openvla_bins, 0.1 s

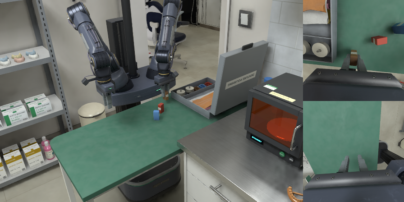R -207 17 1335, 7 87 48, -54 -37 76, 27. L 79 -41 1599, 7 87 48, -80 33 -50, 19. Base. Camera 804, -6 -87 -48

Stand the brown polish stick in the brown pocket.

128 128 128 128 128 128 63 128 122 125 128 128 128 27 128 128 128
